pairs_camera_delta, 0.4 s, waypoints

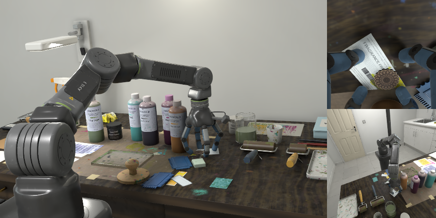R 134 137 1456, 8 96 26, -98 12 -15, 66, tips 0 -41 147, 41 0 147, 0 41 146, -41 0 147. Camera 532, -8 -96 -26

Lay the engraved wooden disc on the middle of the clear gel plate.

position x=+0 y=-2 z=-1 grip=-21 thumb thumb_x=+0 thumb_y=+12 thumb_z=+0 index index_x=-12 index_y=+0 index_z=+0 middle middle_x=+0 middle_y=-12 middle_z=+0 ring ring_x=+12 ring_y=+0 ring_z=+0
